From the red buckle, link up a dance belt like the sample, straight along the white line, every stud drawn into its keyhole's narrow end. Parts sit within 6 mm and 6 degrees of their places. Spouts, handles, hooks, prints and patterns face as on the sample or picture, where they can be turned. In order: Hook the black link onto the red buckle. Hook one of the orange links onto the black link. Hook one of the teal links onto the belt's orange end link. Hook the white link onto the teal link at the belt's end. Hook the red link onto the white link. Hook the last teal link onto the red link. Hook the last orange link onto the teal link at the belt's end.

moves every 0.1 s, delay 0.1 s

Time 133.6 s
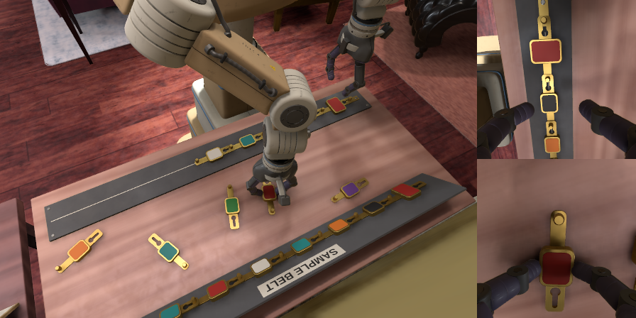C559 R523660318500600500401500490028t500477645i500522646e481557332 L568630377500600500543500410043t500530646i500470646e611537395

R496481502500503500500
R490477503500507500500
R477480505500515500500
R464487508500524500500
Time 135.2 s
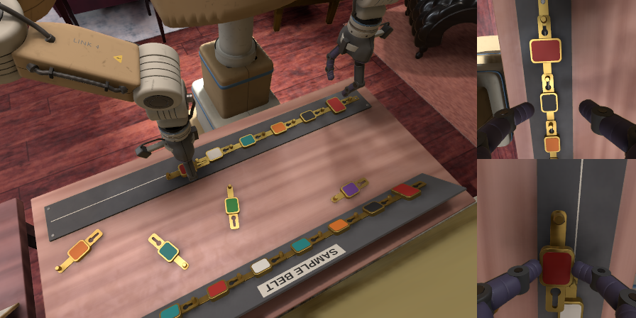C559 R474653331500600500457500590027t500478645i500522646e429555322 L568630377500600500543500410043t500530646i500470646e611537395

hold
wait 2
R501498501
R502498501
hold
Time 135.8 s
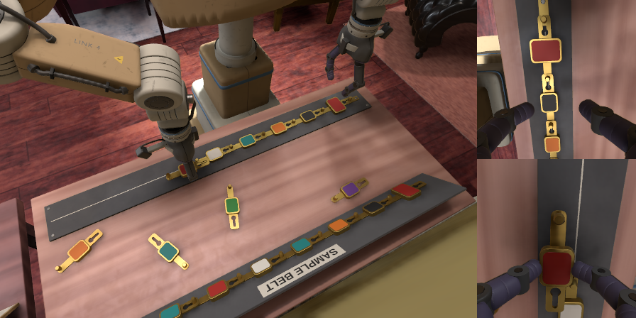C559 R474653330500600500457500590027t500478645i500522646e429555322 L568630377500600500543500410043t500530646i500470646e611537395

hold
hold
R498498506
R495499511
R494500513
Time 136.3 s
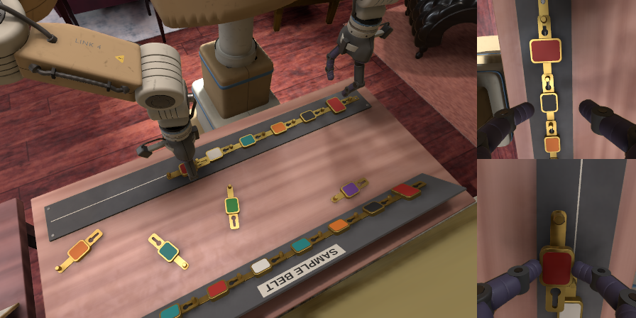C559 R474653332500600500457500590027t500478645i500522646e429555322 L568630377500600500543500410043t500530646i500470646e611537395

R495501511
R496502508
R498504505
R499505503
